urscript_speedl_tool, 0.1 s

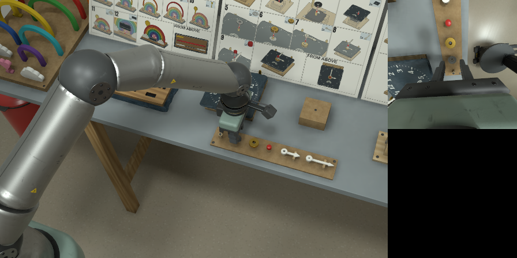R 7 1096 683, 0 100 0, -37 0 -93, 36. Camera 1150, -8 84 54, 100 9 0

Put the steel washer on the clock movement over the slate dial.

speedl(in_tool([0.000, 0.000, 0.050, 0.00, 0.00, 0.00]), a=5)
rq_move(172)
